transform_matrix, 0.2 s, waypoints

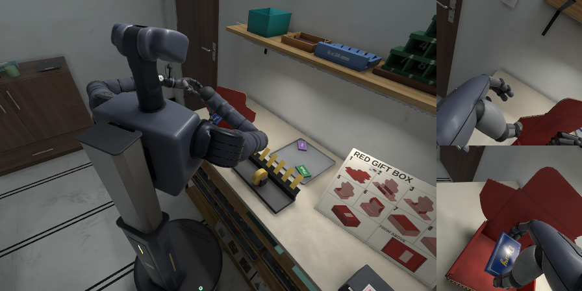R 526 19 139, 0 0 -100, 100 -7 0, 79, tips 14 1 125, 24 94 125, 7 94 125, -10 43 56, -22 42 51. L 629 185 222, 8 -89 -44, -100 -8 0, 49, tips 15 -14 124, 24 -79 125, 6 -79 125, -10 -40 66, -22 -39 59. Base. Camera -355 -392 807, 68 30 -67, 42 -91 2
right matrix: 0.069 0.998 -0.001 0.526 0.998 -0.069 -0.003 0.019 -0.003 -0.001 -1.000 0.139; gripper: 0.079; thumb: 0.014 0.001 0.125; index: 0.024 0.094 0.125; middle: 0.007 0.094 0.125; ring: -0.010 0.043 0.056; little: -0.022 0.042 0.051
left matrix: 0.035 -0.996 0.076 0.629 -0.438 -0.084 -0.895 0.185 0.898 -0.002 -0.440 0.222; gripper: 0.049; thumb: 0.015 -0.014 0.124; index: 0.024 -0.079 0.125; middle: 0.006 -0.079 0.125; ring: -0.010 -0.040 0.066; little: -0.022 -0.039 0.059
base: 0.000 0.000 0.000

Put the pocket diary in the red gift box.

right matrix: 0.055 0.998 -0.004 0.528 0.999 -0.055 0.004 0.038 0.003 -0.005 -1.000 0.138; gripper: 0.064; thumb: 0.016 0.040 0.121; index: 0.023 0.072 0.125; middle: 0.006 0.074 0.123
left matrix: 0.035 -0.997 0.076 0.629 -0.439 -0.083 -0.895 0.185 0.898 -0.002 -0.440 0.223; little: -0.021 -0.039 0.059
